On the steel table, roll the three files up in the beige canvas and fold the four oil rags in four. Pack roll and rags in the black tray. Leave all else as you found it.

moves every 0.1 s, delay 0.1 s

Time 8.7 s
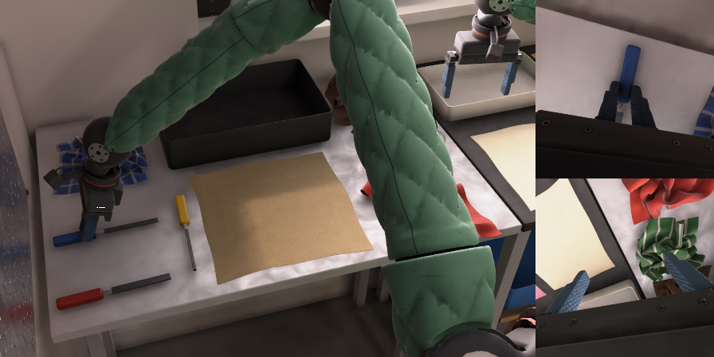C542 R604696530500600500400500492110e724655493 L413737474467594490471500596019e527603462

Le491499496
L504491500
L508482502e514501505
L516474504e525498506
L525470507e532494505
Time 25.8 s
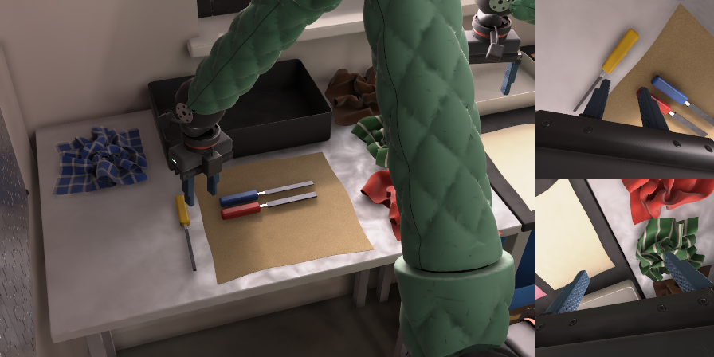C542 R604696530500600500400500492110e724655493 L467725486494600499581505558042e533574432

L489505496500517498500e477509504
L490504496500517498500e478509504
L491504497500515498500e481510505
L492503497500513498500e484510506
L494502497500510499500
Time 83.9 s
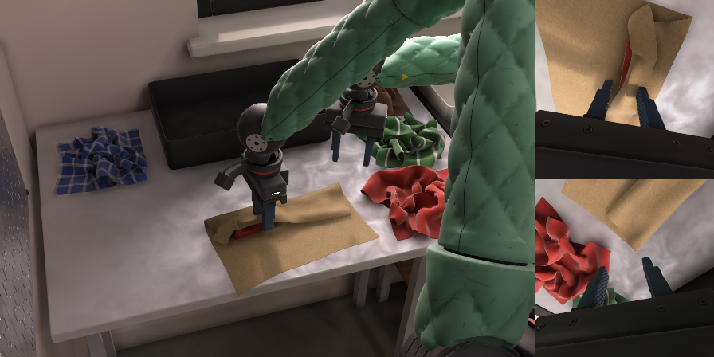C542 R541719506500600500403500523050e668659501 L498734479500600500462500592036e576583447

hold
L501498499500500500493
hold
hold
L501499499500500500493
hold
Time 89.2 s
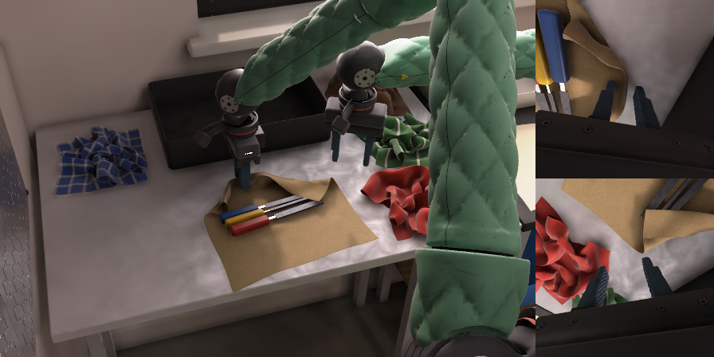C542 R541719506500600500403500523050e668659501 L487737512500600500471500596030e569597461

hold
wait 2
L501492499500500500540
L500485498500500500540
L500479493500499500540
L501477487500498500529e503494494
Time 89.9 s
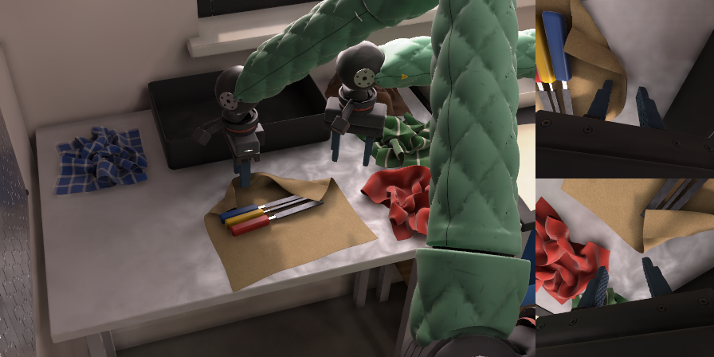C542 R541719506500600500403500523050e668659501 L487733511500600500471500596057e571595459

L503480480500497500500
L504487475500496500500
L504490473500495500500
L504491472500494500500
L504492475500495500500
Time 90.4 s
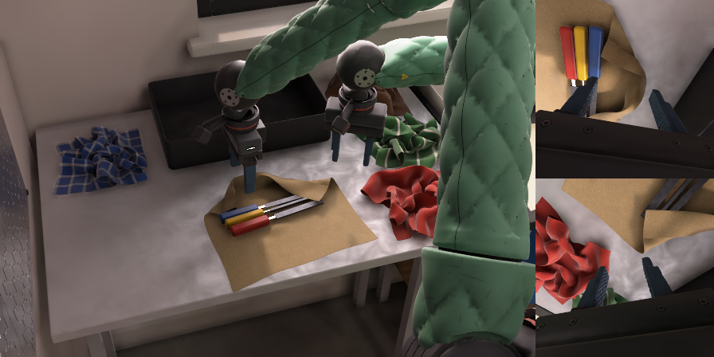C542 R541719506500600500403500523050e667659501 L488726500500600501464500593076e575588452

L504493478500496500500
L503494483500497500500
L502495488499498500500e498502502
L501497493e497504505
Le498506507
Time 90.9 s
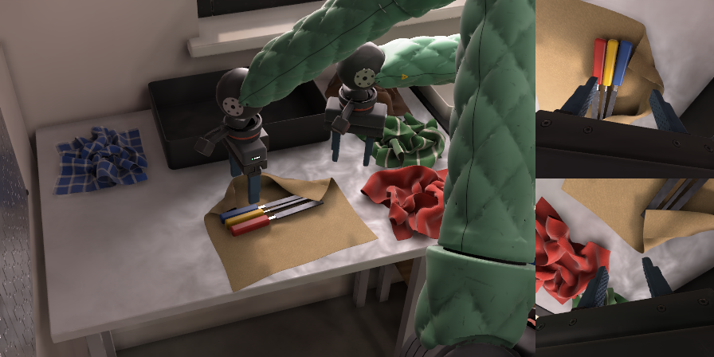C542 R541719506500600500403500523050e667659501 L489723491500600500459500591076e576585449

hold
hold
L503501496
L505505493
L506510490
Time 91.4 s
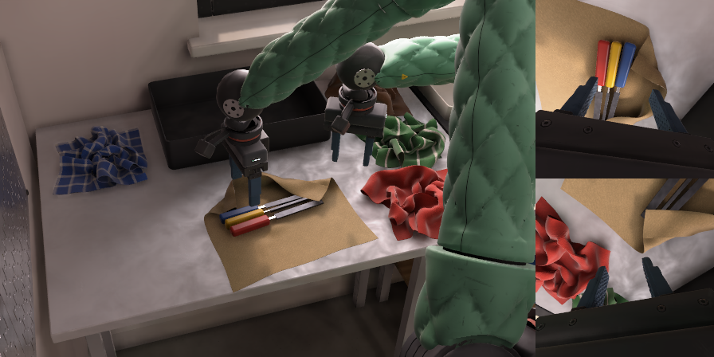C542 R541719506500600500403500523050e667659501 L490725489500600500459500591076e576585449

L507513488501501500500
L507515489
L506517491500501501500
L504516495
L502514497
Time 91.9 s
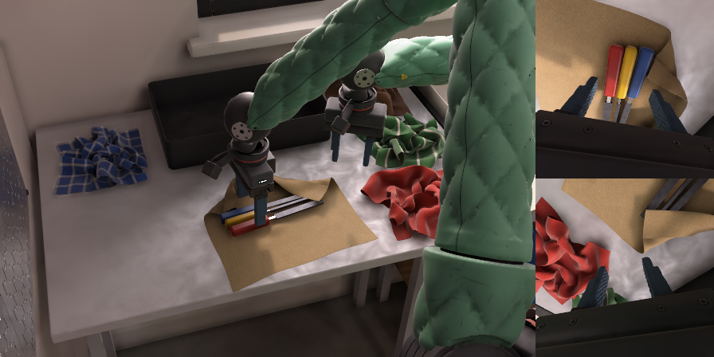C542 R541719506500600500403500523050e667659501 L492734485500600500460500592076e574586450

L501510498
L501506499
L502502499
hold
L501498499
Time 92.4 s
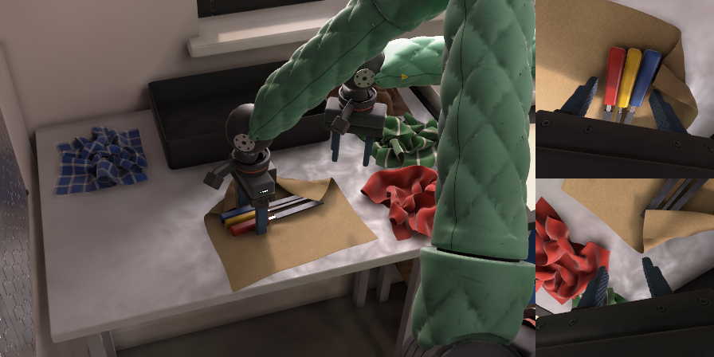C542 R541719506500600500403500523050e668659501 L493737485500600500460500592076e572587452

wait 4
L500498499
hold
hold
L501499499
hold
L501498499500500500460
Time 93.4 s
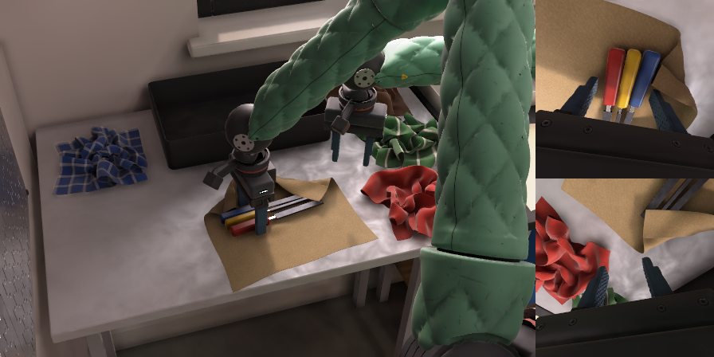C542 R541719506500600500403500523050e667659501 L492738485500600500460500592076e571588452

L501498499500500500460
L501498499500500500460
L501498499500500500460
L501499499500500500460
L501498499500500500460
L501498499500500500460
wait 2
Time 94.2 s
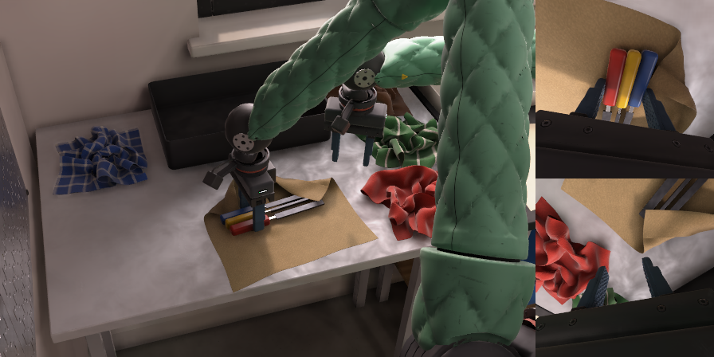C542 R541719506500600500403500523050e667659501 L492738485500600500460500592054e571588452

hold
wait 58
L497493496
L491487494
L484484492501501500500e487498500
L477484491501502500500e481498500
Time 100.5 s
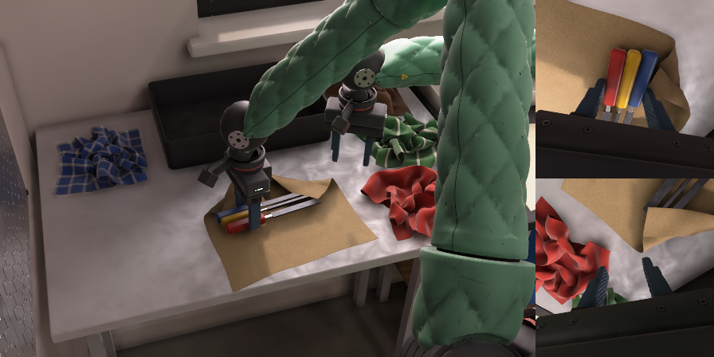C542 R541719506500600500403500523050e667659501 L488734483500600500460500592054e569585450

L472486491500502500500e479501503
L471489493499502500500e479505506
L472490501500502501500
L475492511500503501500
R502498499 L479493519500503500500
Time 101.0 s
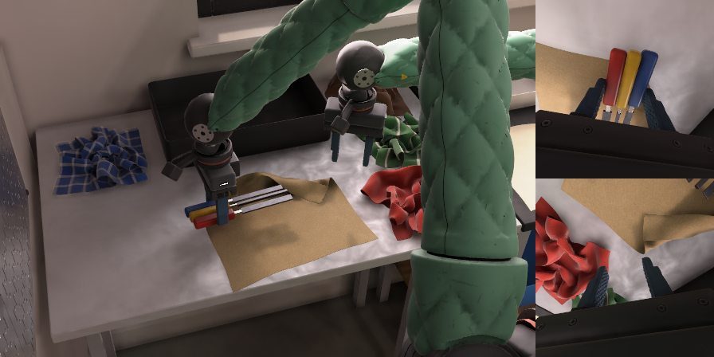C542 R541719506500600500403500523050e668659501 L473729483500600500465500594054e559585450

L483495524500502500500
L484496527501502500500
L485497527500503501500e494525524
L485497527500503501500e500530528
L487498528e497529526
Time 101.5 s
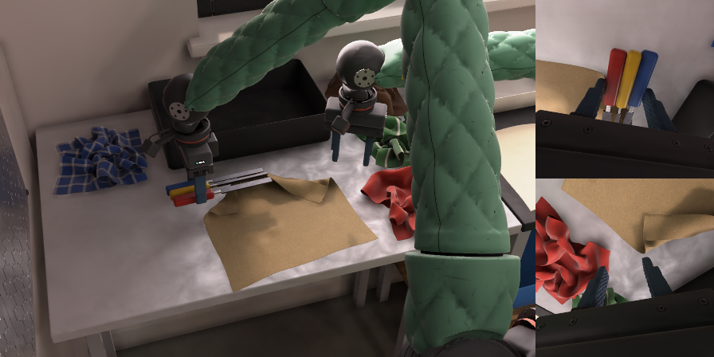C542 R541719506500600500403500523050e668659501 L464728497500600500469500595054e556593459

L488502526501502500500e493529524
L489507523501502500500e497535528
L494515514e498533526
L500518506
L502515500
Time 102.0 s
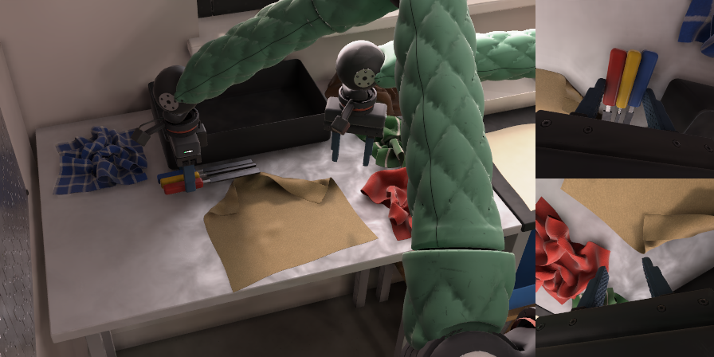C542 R541719506500600500403500523050e668659501 L459734508500600500471500596054e555604468

L502510499
L502504499
L501501499
hold
hold
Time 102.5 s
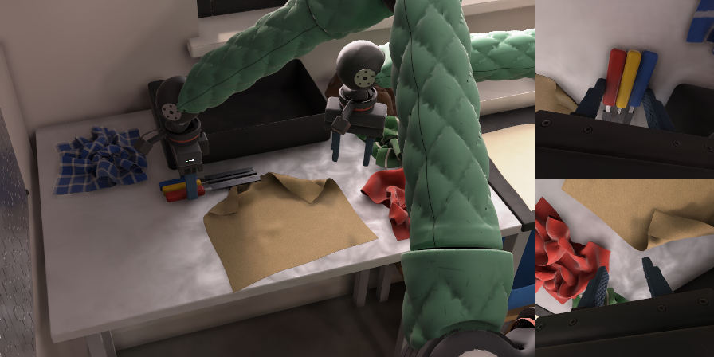C542 R542719506500600500403500523050e668659501 L460738508500600500471500596054e555606469

hold
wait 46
L501498499500501500510
hold
hold
hold
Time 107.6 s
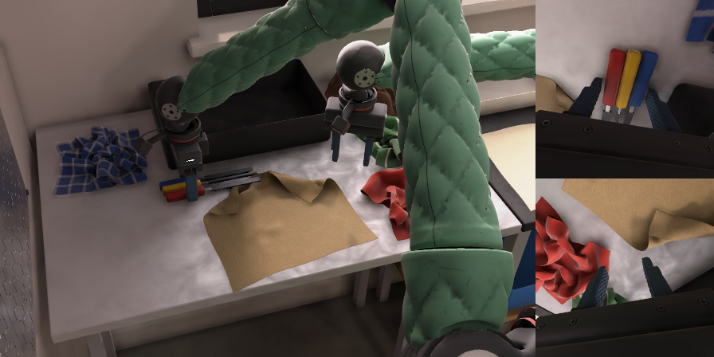C542 R541719506500600500403500523050e668659501 L460738508500600500472500596064e555606469

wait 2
L501490499
L501481499
L501476499
L501478499
L501486499500499500500
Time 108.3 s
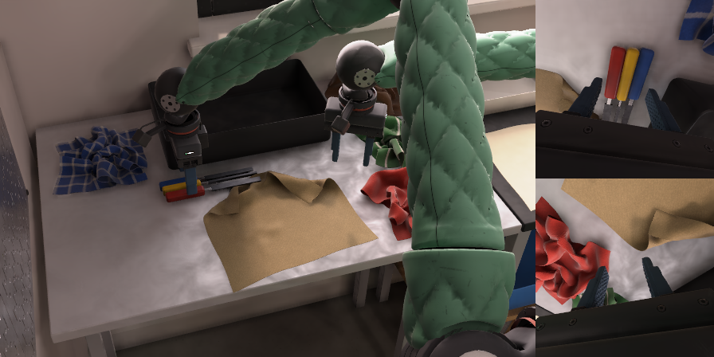C542 R541719506500600500403500523050e668659501 L460731508500600500472500596064e557603467

hold
hold
hold
hold
hold
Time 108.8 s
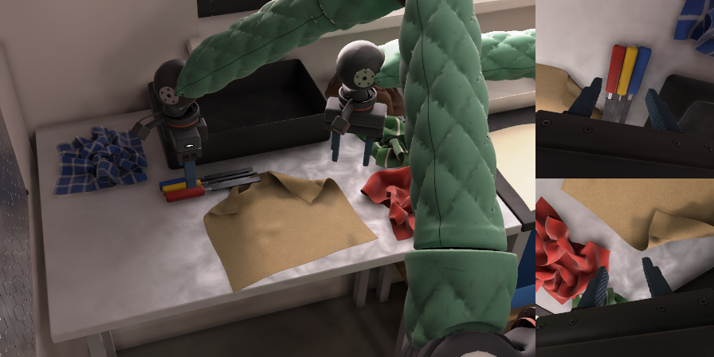C542 R541719506500600500403500523050e668659501 L460729508500600500471500596064e558603467

L502497498
hold
hold
hold
R502499494500500500494 L506498491500503500478
R502500489500501500500 L512498481500507500500e500494495
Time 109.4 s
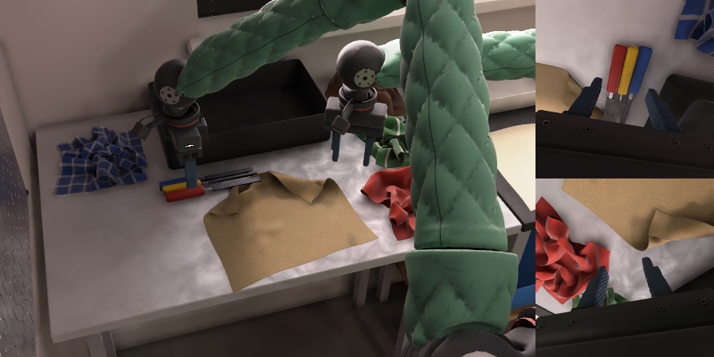C542 R541719506500600500403500523050e668659501 L460729507500600500472500596064e558602466

R503501484 L517496470500510501500
R503501480500502500500 L520495463501512500500
R504502478500502500500 L522496460500513500500
R503503478500502500500 L522497461500513500500
R503503479500502500500 L522497462500513500500e501483484
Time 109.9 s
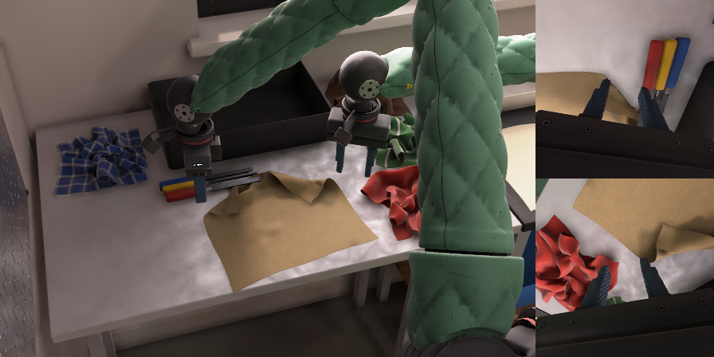C542 R543720497500600500403500526044e668659501 L469728490500600501492499600042e562590455

R503503479500502500500 L521496461500513500500e499482481
R503502479500502500500 L521496461499513500500e500484482
R504503478500502500500 L522497460499513500500
R504502479500502500500e499500500 L523496461500513500500
R504503478499502500500 L523497461500514500500
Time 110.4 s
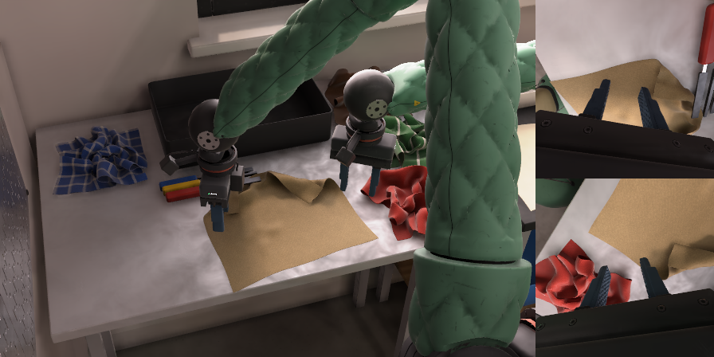C542 R544723486500600501404500530044e668658501 L480727469500600500516500599042e562576440

R504505474499502500500 L521498460500513500500
R505509472500502501500 L519502462500512500500
R505516478501502501500 L512510471499508500500
R505522487500501501500 L505517480499504500500
R504522495500501502500 L500518488
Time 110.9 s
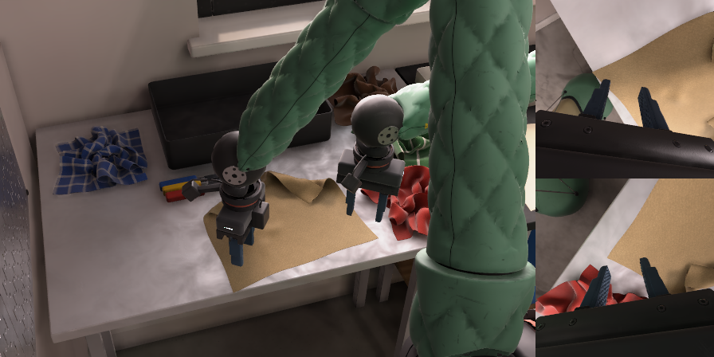C542 R546729474499600501406499533044e668661501 L489730451500600500535500594042e555570431

R504517498 L499514493
R503507498 L500506496
hold
hold
hold
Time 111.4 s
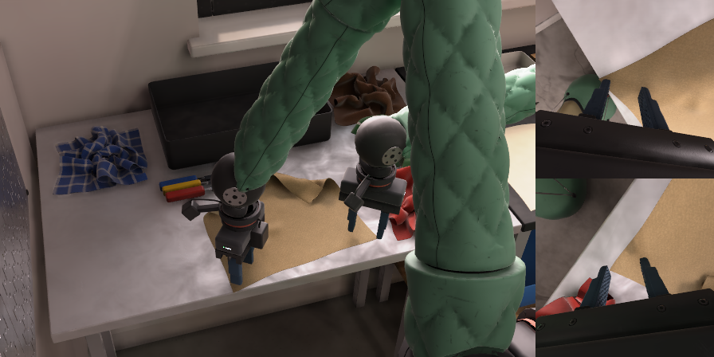C542 R547735473498600501406497534044e669664502 L488735449500600500536500593042e550570431

hold
hold
R500499500 L500499500
L500499500
R501499499
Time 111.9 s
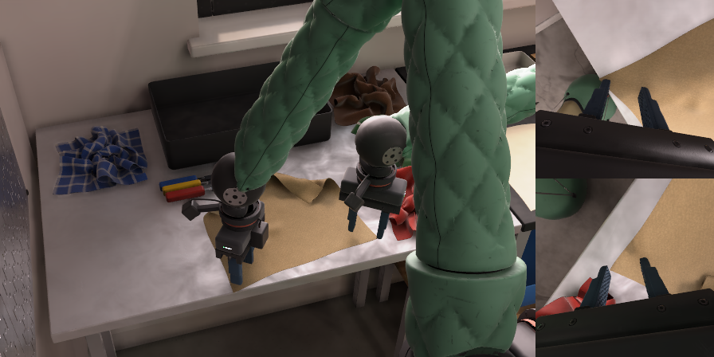C542 R546735473498600501406497534044e669664502 L488736449500600500536500593042e549570431

R501499499 L501499499
hold
hold
R502502499 L500501499
R504505500 L500504499
R505506501 L500506499
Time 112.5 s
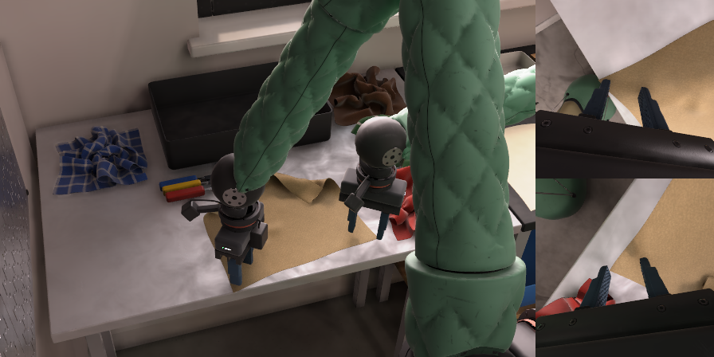C542 R547737473498600501406497534044e669665502 L488737449500600500536500593042e548571432

R504505500 L500506499
R503503499 L500503499500501500500
R502500499
L501499499
hold
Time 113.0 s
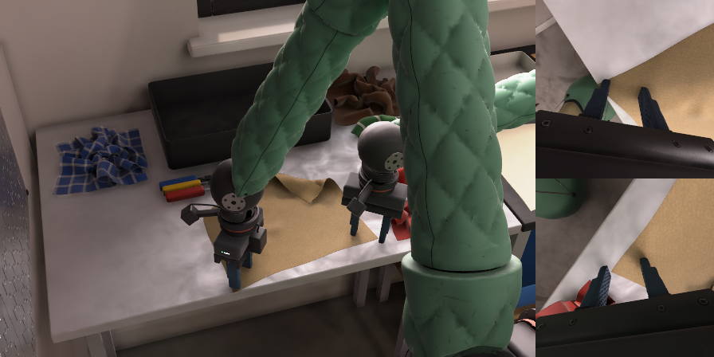C542 R548739474498600501406497534044e670666502 L488739449500600500537500593042e545572433

hold
hold
hold
R501498499
hold
hold
hold
L501499499
R501500499 L501500499
R501501499
R501502499 L501501499
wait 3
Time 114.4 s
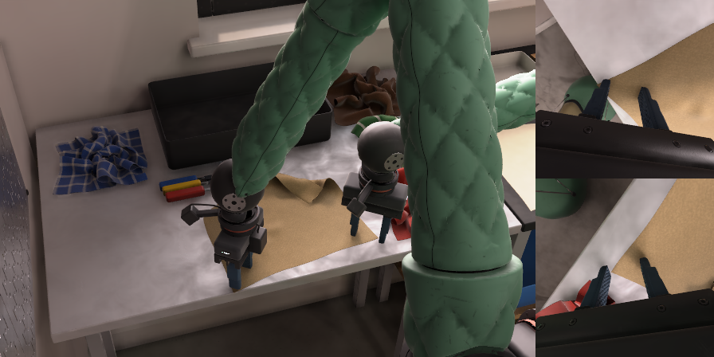C542 R548739474498600501406498534044e670666502 L488739449500600500537500593042e545572433

hold
R500501499500499501493 L501501500500500500493
R498501500 L502500502
R496501501500500500493 L503500504501500500493
R494501502500500500493 L503501505
R494501501 L502501505500500500493
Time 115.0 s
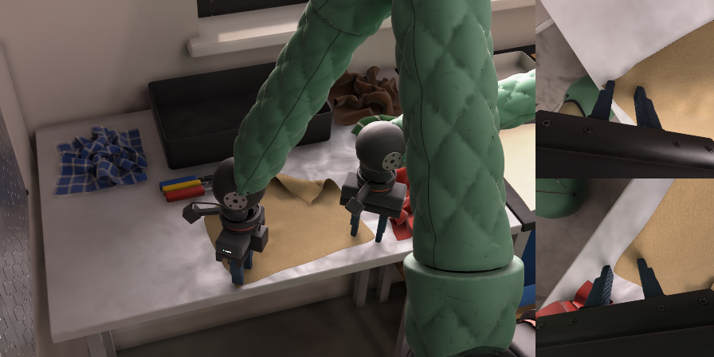C542 R546739474498600501406498533030e668666502 L488739450500600500536500593030e546572433

R495501501500500501493 L503500505
R496501501 L504500505501500500493
R496501501500500500493 L504500505
R497501500 L502500503500500499494
R499501499500500500494
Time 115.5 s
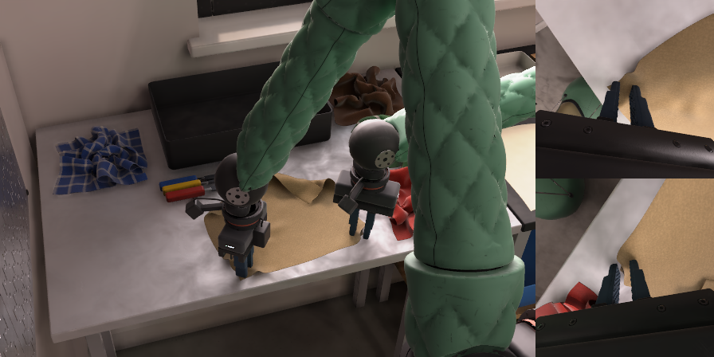C542 R544739475497600501406497533016e667667502 L489739453500600500536500593010e548573435

R500501499 L501500500500500500497
R501501499500500500497
L502500499501500500497
R501501499500500500497
hold
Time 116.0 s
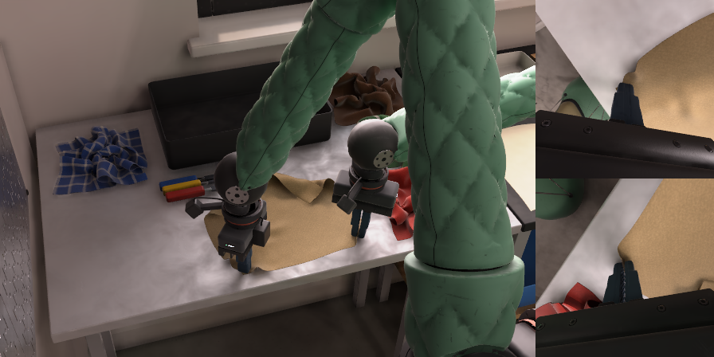C542 R544739475497600501406497533002e667667502 L489739453500600500536500593000e548573434

hold
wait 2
L501496499
L501492499
L501489499
L501489499
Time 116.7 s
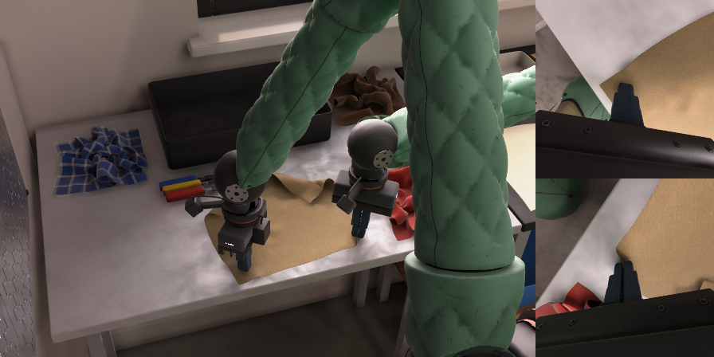C542 R544739475497600501406497533002e667667502 L489736453500600501536499593000e550572433

L501493499
hold
hold
L500498497501500500540
L500498495502500500540
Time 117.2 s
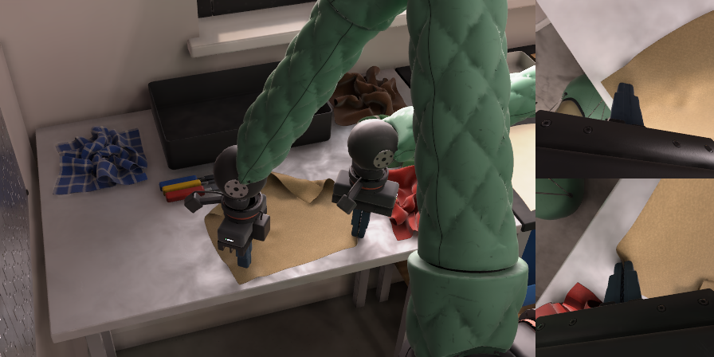C542 R544739475497600501406497533002e667667502 L489735453500600501536499593000e551571432

L500498495502499499540
L500499498501500499540
L501499499500500500521
hold
hold
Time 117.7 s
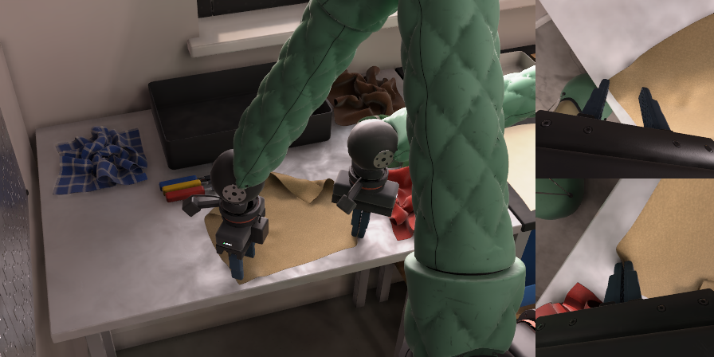C542 R544739475497600501406497533002e667667502 L489735452501600502536497593044e549570430

hold
L500498499
hold
hold
hold
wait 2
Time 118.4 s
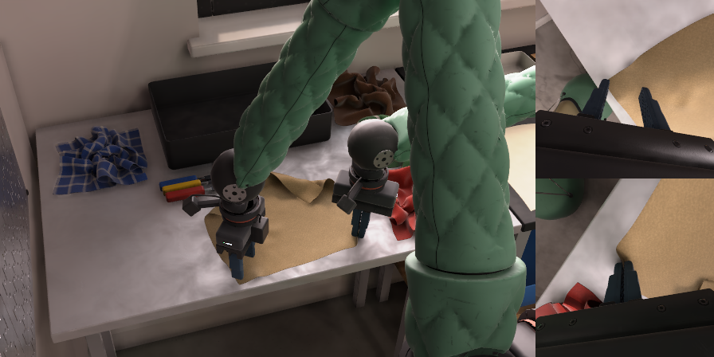C542 R544739475497600501406497533002e667667502 L489735452501600502536497593044e549570430

L501498499
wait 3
L501500496500501500500
L501502492500502500500
L500502491500503501500
L500502492500503501500
L501501495
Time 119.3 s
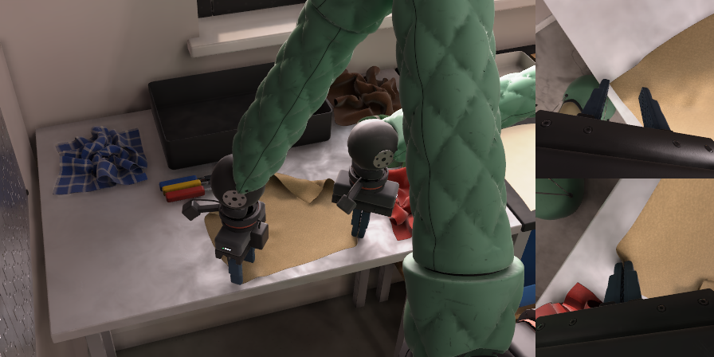C542 R544739475497600501406497533002e667667502 L489736449501600502539498592044e545569429

hold
hold
L500502499
L500506499501499500500
L500505499
hold
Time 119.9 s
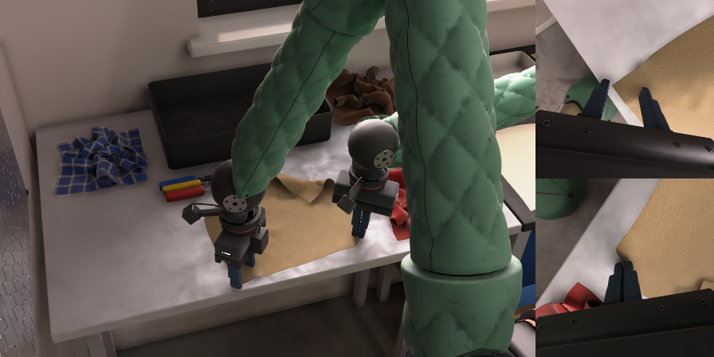C542 R544739475497600501406497533002e667667502 L488739449501600503539497592044e541570429

hold
hold
hold
L500499500
L500500500
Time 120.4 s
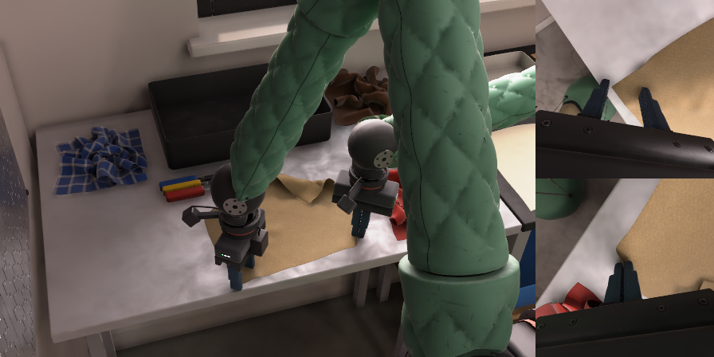C542 R544739475497600501406497533002e667667502 L488739449501600503539497592044e541570429

L501501499
hold
L501501499
hold
hold
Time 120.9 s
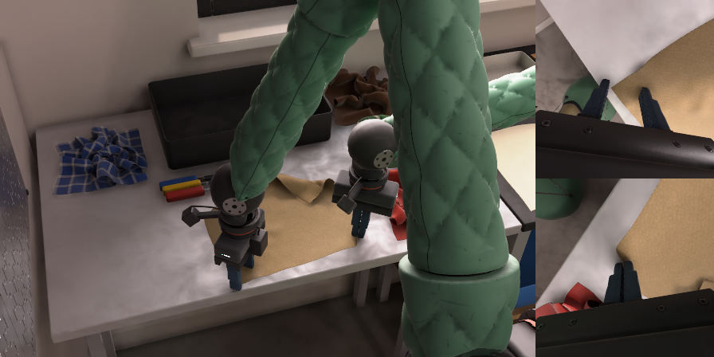C542 R544739475497600501406497533002e667667502 L488739449501600503539497592044e541570429

L502501500500500499493
L503501501
L503500503501500500500
L504500505
L503500504501500500493
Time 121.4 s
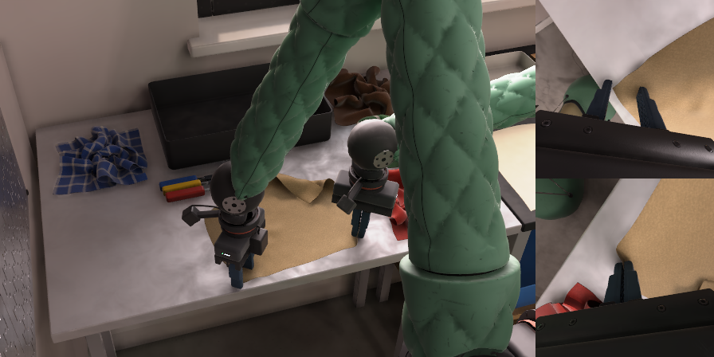C542 R544739475497600501406497533002e667667502 L489739450501600502539498592038e542571430

L503501504
L503500503500500500493
L503500504
L503500504501500500493
L503501503
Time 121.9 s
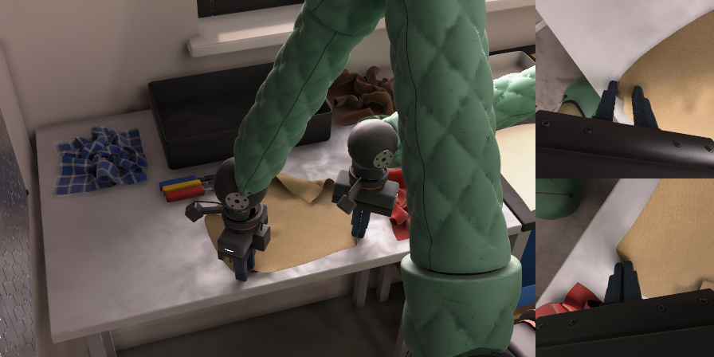C542 R544739475497600501406497533002e667667502 L490739452501600502539497592016e544571431

L502501501500500500494
hold
L501501500500500500496
hold
L501501499
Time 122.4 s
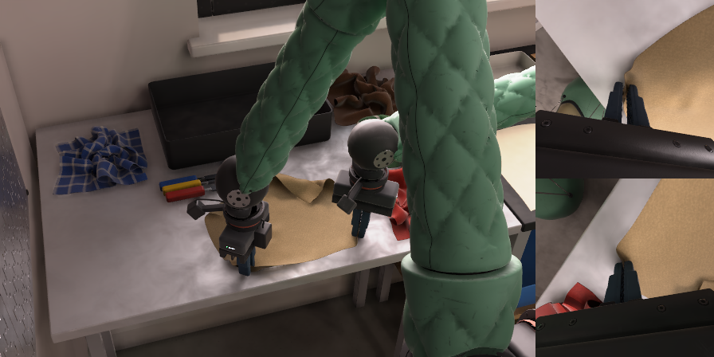C542 R544739475497600501406497533002e667667502 L490739453501600503539497592008e544571431

hold
L501501499500500500497
hold
L501501499500500500497
hold
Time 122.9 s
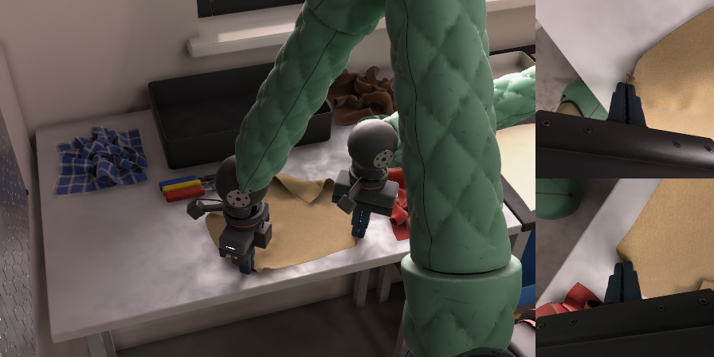C542 R544739475497600501406497533002e667667502 L490739453501600503539497592002e544571431

hold
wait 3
R502493497500502500500 L500492497500499499500
R503483495499504501500 L500482496499497498500
R504470493498506502500 L500469494499495497500e534499504
R505462492498507503500 L500461494499494497500e546502508
